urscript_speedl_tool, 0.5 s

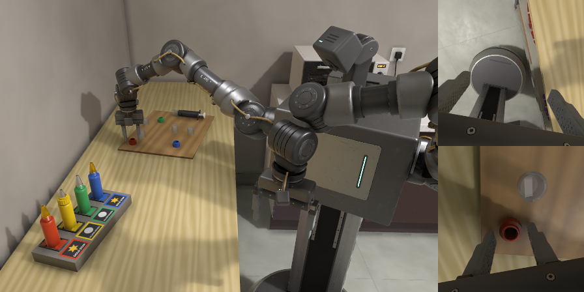R -365 702 1305, 0 100 0, 99 0 11, 45. L 147 528 586, 0 100 0, -87 0 50, 110. Base. Camera 742, 1 49 87, 100 -1 0

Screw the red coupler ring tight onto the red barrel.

speedl(in_tool([-0.001, -0.001, 0.024, 0.00, 0.00, 0.00]), a=5) # right
rq_move(151) # right
speedl(in_tool([0.000, 0.000, 0.000, 0.00, 0.00, 0.00]), a=5) # left
rq_move(0) # left
set_base([0.000, 0.000, 0.000])
